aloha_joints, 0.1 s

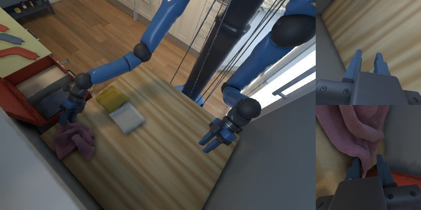R joints 11 32 63 18 -47 -113, 783 -298 797, 76 8 -64, 64 7 76, 34. L joints 14 -7 142 13 -94 -59, 468 261 909, 67 -6 -74, -59 -65 -48, 28. Torso joints 576. Base. Camera 731 136 1483, -42 -22 -88, -65 75 12
[0.246, -0.117, 2.474, 0.228, -1.645, -1.024, 0.30, 0.187, 0.559, 1.091, 0.307, -0.826, -1.974, 0.36, 0.576, 0.000, 0.000, 0.000]

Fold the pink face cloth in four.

[0.246, -0.117, 2.474, 0.228, -1.644, -1.024, 0.30, 0.210, 0.580, 1.058, 0.407, -0.851, -2.112, 0.36, 0.576, 0.000, 0.000, 0.000]
